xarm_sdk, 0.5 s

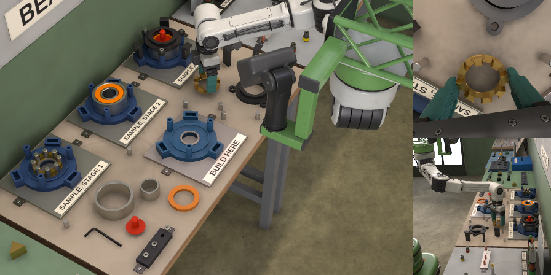R 843 -214 24, 0 0 -100, -73 68 0, 77. Base. Camera 91 1066 1364, 35 -59 -73, -86 -51 0
arm.set_servo_cartesian([843.5, -213.6, 24.1, -179.8, -0.2, -133.1])
arm.set_gripper_position(694)
base.move(0.0, 0.0, 0.0)

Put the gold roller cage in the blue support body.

arm.set_servo_cartesian([840.7, -205.7, 123.2, -179.7, -0.2, -131.2])
arm.set_gripper_position(658)
